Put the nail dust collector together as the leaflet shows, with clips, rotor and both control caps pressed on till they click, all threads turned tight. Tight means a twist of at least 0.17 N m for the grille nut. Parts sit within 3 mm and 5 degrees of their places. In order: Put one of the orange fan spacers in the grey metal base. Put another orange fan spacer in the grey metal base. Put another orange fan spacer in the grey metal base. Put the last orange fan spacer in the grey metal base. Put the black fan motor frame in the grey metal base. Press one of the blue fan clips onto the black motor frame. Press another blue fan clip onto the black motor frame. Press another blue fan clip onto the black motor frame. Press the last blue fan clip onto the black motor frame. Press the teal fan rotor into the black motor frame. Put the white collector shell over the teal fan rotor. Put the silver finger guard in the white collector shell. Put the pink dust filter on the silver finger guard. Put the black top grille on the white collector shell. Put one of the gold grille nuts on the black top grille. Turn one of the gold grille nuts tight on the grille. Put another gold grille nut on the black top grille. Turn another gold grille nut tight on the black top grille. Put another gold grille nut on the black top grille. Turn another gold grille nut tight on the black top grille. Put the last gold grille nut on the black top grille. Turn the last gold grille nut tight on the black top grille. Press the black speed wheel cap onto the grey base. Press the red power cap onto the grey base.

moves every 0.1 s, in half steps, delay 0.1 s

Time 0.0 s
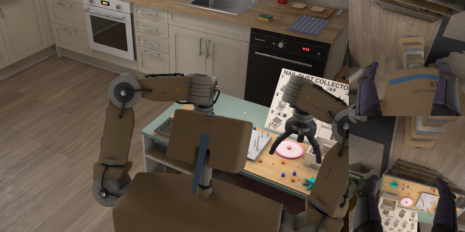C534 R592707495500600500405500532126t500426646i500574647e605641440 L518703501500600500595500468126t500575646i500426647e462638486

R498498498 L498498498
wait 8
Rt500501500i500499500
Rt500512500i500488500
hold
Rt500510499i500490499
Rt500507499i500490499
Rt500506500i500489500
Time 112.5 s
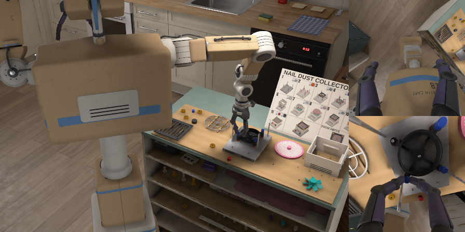C534 R566768608500600500560500420006t500488645i500511646e574650580 L401647608500600500597500523126t500575646i500426647e362581564

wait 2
Rt500513494i500481491
Rt500499500i500499500
Rt500498500i500502500
R498492498t500497500i500504500
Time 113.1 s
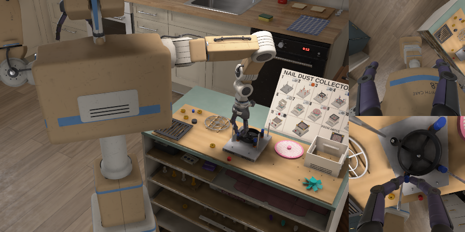C534 R566767608500600500560500420010t500486646i500513647e574650579 L401647608500600500597500523126t500575646i500426647e362581564

Rt500494499i500507499
Rt500493500i500507500
Rt500495500
hold
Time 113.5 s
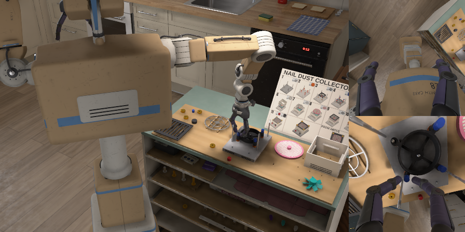C534 R566767608500600500560500420023t500479646i500519646e574649579 L401647608500600500597500523126t500575646i500426647e362581564

hold
hold
R498488498
R496470500
R490450510500504500500
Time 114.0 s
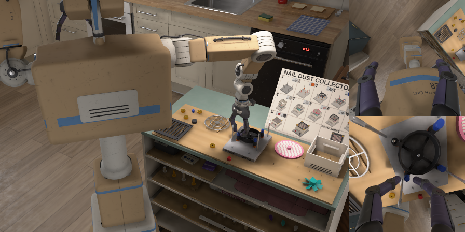C534 R566765608500600500560500420025t500479646i500521646e574649579 L401647608500600500597500523126t500575646i500426647e362581564

R480434524500510500500
R469440538500514500500
R459460551498518500500
R449486563498522500500
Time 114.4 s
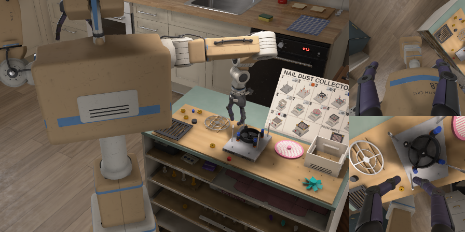C534 R561753615500600500553501415025t500478646i500521646e574647575 L401647608500600500597500523126t500575646i500426647e362581564

R439506579500526500500
R435518585500528500500
R433524583500530498500
R431526585500530498500e447528601
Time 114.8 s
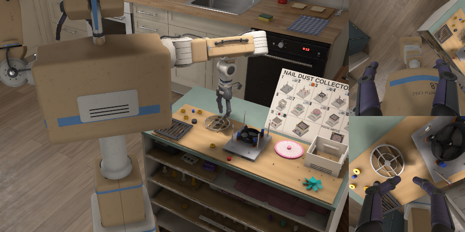C534 R548756633499600499535500406025t500478646i500521646e570652592 L401647609500600500597500523126t500575646i500426647e362581564

R433524585500530500500e439524595
R433522589502530500500e433530585
R431524587502530498500
R433524585502530498500
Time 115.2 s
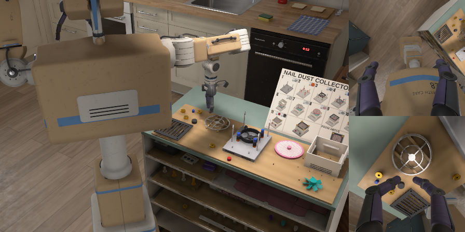C534 R534762652499600499513499401025t500478646i500521646e557659613 L401647608500600500597500523126t500575646i500426647e362581564

R433524585502530500500
R439522575502526500500
R449516561502522498500
R465514542502516498500
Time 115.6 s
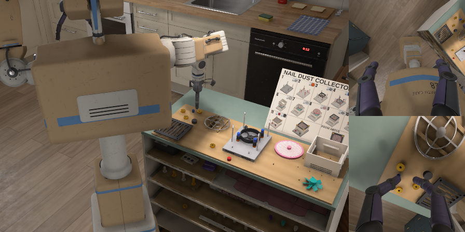C534 R520768671499600499491499400025t500478646i500521646e537667627 L401647609500600500597500523126t500575646i500426647e362581564

R482514522
R492510508502502500500
hold
hold
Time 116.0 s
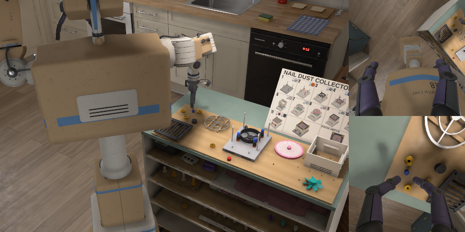C534 R517771676499600499486499401025t500478646i500521646e526670632 L401647608500600500597500523126t500575646i500426647e363581564

hold
hold
R498496496
hold
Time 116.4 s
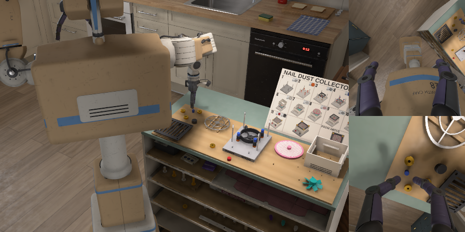C534 R517771676499600499486499401025t500478646i500521646e526671632 L401647608500600500597500523126t500575646i500426647e362581564

R500498494
hold
hold
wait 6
R498506496
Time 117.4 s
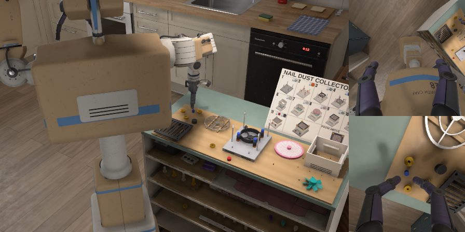C534 R517772676499600499486499401025t500478646i500521646e526671631 L401647608500600500597500523126t500575646i500426647e362581564

R500518496
R500526496
R498530496
R498522496
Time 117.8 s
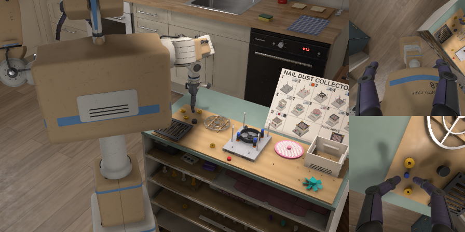C534 R517776676499600499486499401025t500478646i500521646e523674632 L401647608500600500597500523126t500575646i500426647e362581564

R498510496
R500502496
hold
R498496494
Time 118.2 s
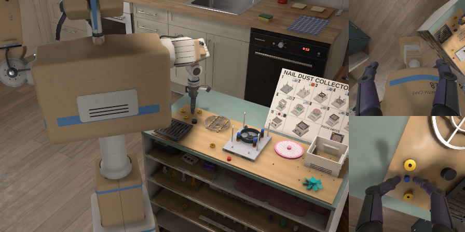C534 R517780676499600499486499401025t500478646i500521646e518677631 L401647608500600500597500523126t500575646i500426647e362581564

Rt500504500i500496500
hold
Rt500504500i500496500
Rt500504500i500496500
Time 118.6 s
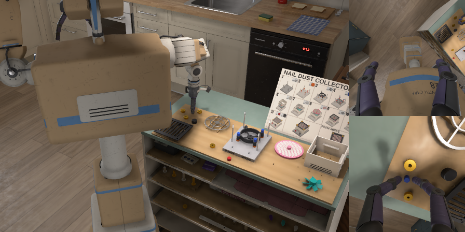C534 R517780676499600499486499401020t500481646i500518646e518677631 L401647608500600500597500523126t500575646i500426647e363581564

Rt500504500i500496500
Rt500504500i500496500
Rt500504500i500496500
Rt500499500i500499500
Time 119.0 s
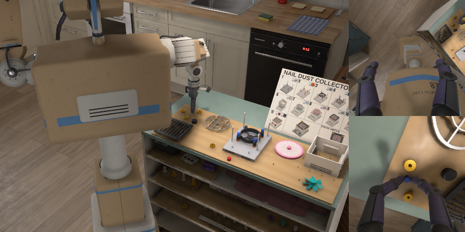C534 R517780676499600499486499401012t500486646i500514646e518677631 L401647608500600500597500523126t500575646i500426647e363581564

Rt500502499i500495498
Rt500505498i500492497
hold
hold
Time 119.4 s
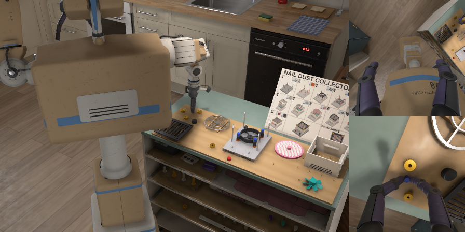C534 R517780676499600499486499401010t500486646i500513646e518677631 L401647608500600500597500523126t500575646i500426647e363581564

Rt500505498
R498494494
hold
R498494494
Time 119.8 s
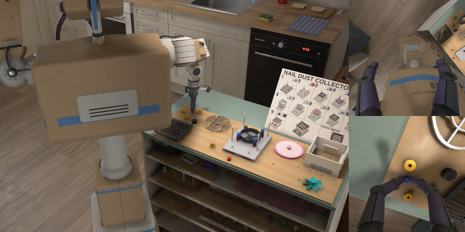C534 R517780676500600499486499401009t500487645i500513646e519677631 L401647608500600500597500523126t500575646i500426647e363581564

hold
hold
R498484494
R500472494
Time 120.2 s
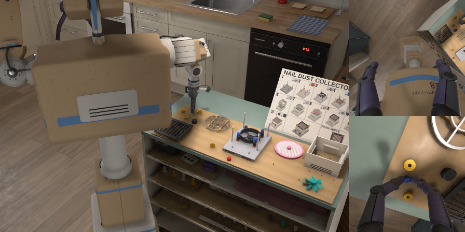C534 R517780676500600499486499401009t500487645i500513646e519677631 L401647608500600500597500523126t500575646i500426647e363581564

R506460490500502500500
R514454482500506500500
R534456464500514500500
R555462447500522500500
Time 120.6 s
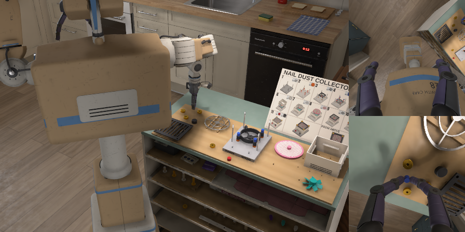C534 R519773674500600500484500401009t500487645i500513646e529671630 L401647608500600500597500523126t500575646i500426647e362581564

R571462435500528500500
R581460429498530500500
R583458427498530502500
R583456427498532502500
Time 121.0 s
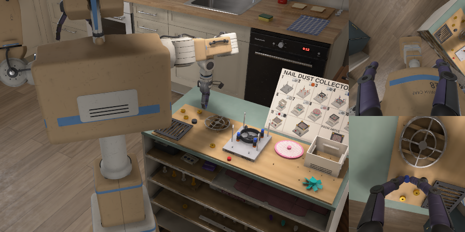C534 R534764661500600500465501406009t500487645i500513646e550665619 L402647608500600500597500523126t500575646i500426647e362581564

R581456429498532500500
R581458429498530500500
R583456427498532500500
R583458427500532500500
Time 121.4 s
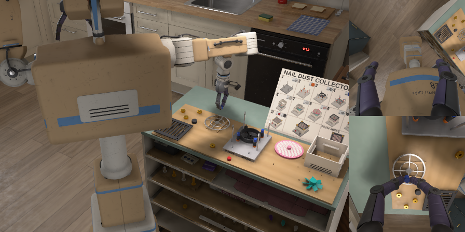C534 R552755646500600500444500417009t500487645i500513646e565657602 L401647608500600500597500523126t500575646i500426647e362581564

R581464429500532500500
R577472433498528502500
R563486443498524500500
R547502459500518500500
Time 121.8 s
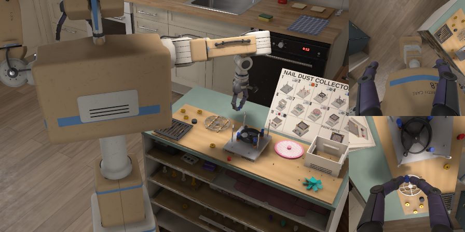C534 R570748631500600500426500433009t500487645i500513646e572649585 L401647608500600500597500523126t500575646i500426647e362581564

R524528476500510500500
R510546488
R502544494
R498530496
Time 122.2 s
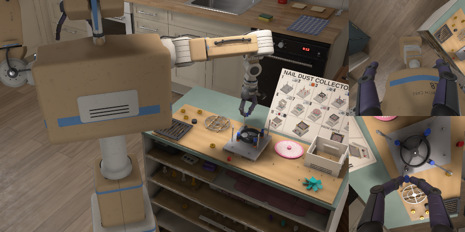C534 R577754625499600499420499440009t500487645i500513646e573649584 L401647608500600500597500523126t500575646i500426647e362581564

R498512498
R498502496
hold
hold
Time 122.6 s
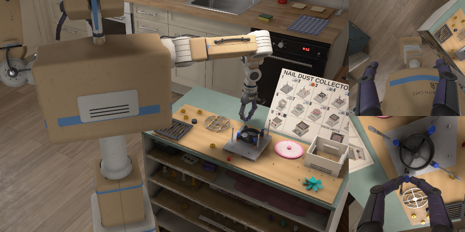C534 R577759625500600500420499440009t500487645i500513646e572650585 L401647608500600500597500523126t500575646i500426647e362581564

hold
hold
R496496500
R496498502
R498498500
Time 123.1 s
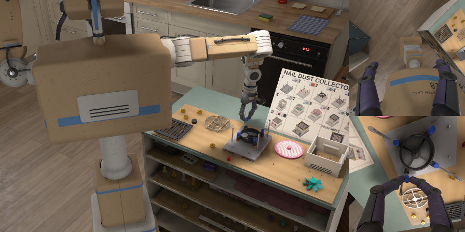C534 R577759625500600500420500440009t500487645i500513646e572650586 L401647608500600500597500523126t500575646i500426647e362581564

hold
hold
hold
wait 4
R498508496
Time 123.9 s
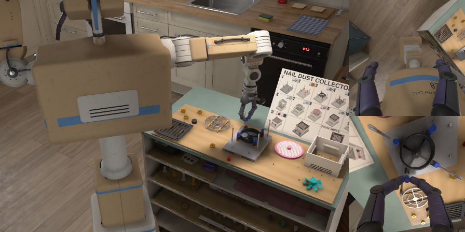C534 R577759625500600500420500440009t500487645i500513646e572651586 L401647608500600500597500523126t500575646i500426647e362581564

R498518496
R498520498
R498518496
R498514496
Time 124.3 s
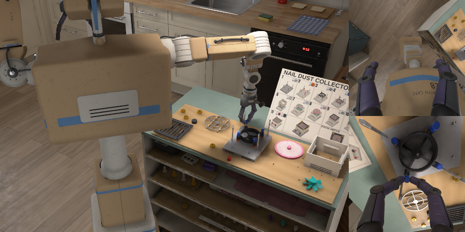C534 R577763625500600499420499440009t500487645i500513646e572652588 L401647608500600500597500523126t500575646i500426647e362581564

R498508498
R498502498
hold
hold
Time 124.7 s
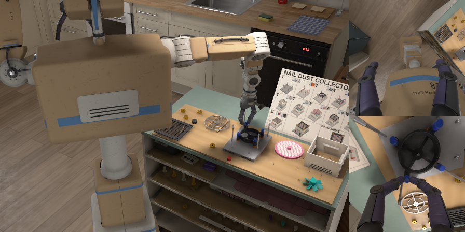C534 R577765625500600500420500440009t500487645i500513646e571653589 L401647608500600500597500523126t500575646i500426647e362581564

Rt500507498i500489496
R498498498t500515493i500478489
R498502498t500523488i500467480
R498506498t500524486i500465478
R498510498
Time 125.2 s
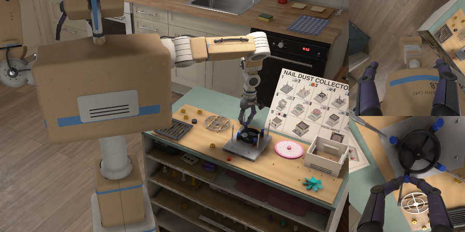C534 R577766625500600500420500440006t500489645i500512646e571654589 L401647608500600500597500523126t500575646i500426647e362581564

R498512498t500523487
R498510496
R498510496
R498510496
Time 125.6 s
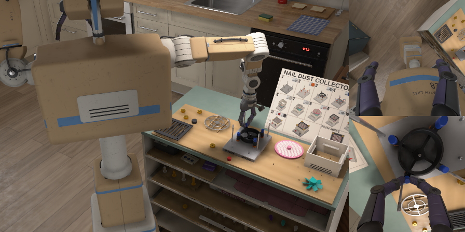C534 R577768625500600500420500440005t500489644i500512645e570655590 L401647608500600500597500523126t500575646i500426647e362581564

hold
R498502496
R498494496
R498490496
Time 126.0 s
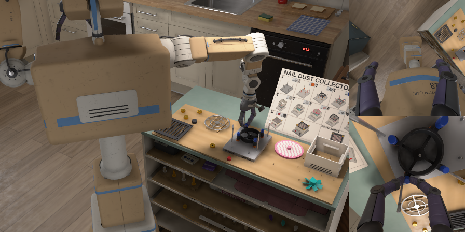C534 R577768625500600500420500440005t500489644i500511645e570655591 L401647608500600500597500523126t500575646i500426647e363581564

R498488496
R496488496
R496488496
hold
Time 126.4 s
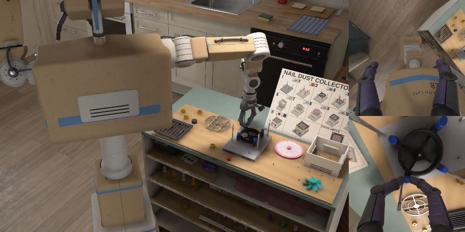C534 R577768625500600500420499440006t500489645i500511645e571655590 L402647609500600500597500523126t500575646i500426647e362581564

hold
Rt500513494i500482491
Rt500501500i500499500
Rt500498500i500502500
Rt500497500i500504500
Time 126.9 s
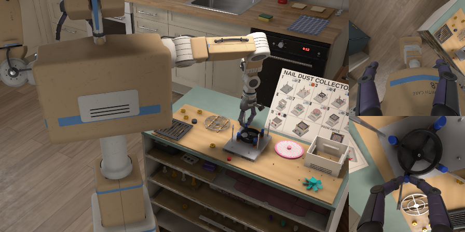C534 R577767625500600500420500440009t500486646i500512646e571654590 L401647608500600500597500523126t500575646i500426647e362581564

Rt500495499i500506500
Rt500494499i500507500
Rt500495500i500505501
Rt500498501
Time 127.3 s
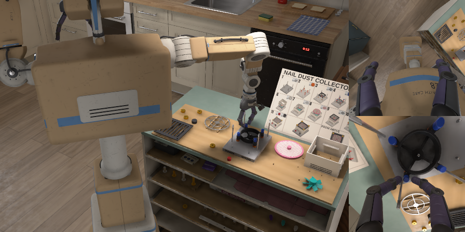C534 R577767625500600500420500440022t500480645i500519646e571654589 L401647608500600500597500523126t500575646i500426647e362581564

hold
Ri500501500
R498490498
R500478498
R500460498
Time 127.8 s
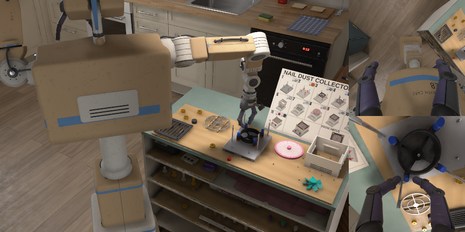C534 R577766625500600500420500440025t500479646i500521647e571654589 L401647608500600500597500523126t500575646i500426647e362581564

R498442496
R498436496
R498438498
R498450498
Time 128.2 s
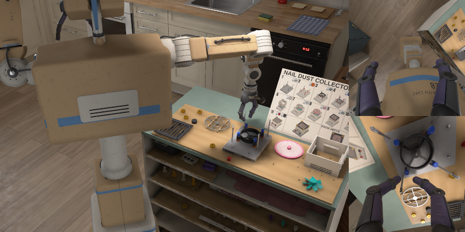C534 R577756625500600500420500440025t500479646i500521647e573649584 L401647608500600500597500523126t500575646i500426647e362581564

R498466498
R498480498
hold
hold
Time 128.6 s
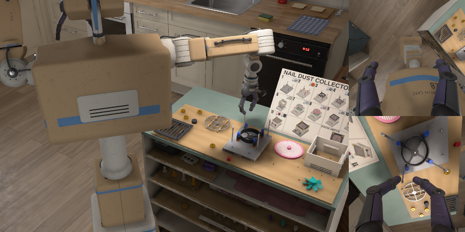C534 R577748625500600500420500440025t500479646i500521647e573646581 L401647608500600500597500523126t500575646i500426647e362581564

hold
B499499500
B495496500
B488492500
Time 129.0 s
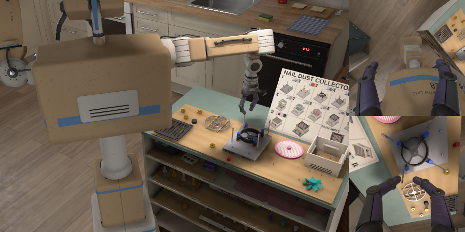C534 R578748625500600500420500440025t500479646i500521647e574646581 L402647608500600500597500523126t500575646i500426647e362581564

B482487500
B476483500
B472480500
B467476500
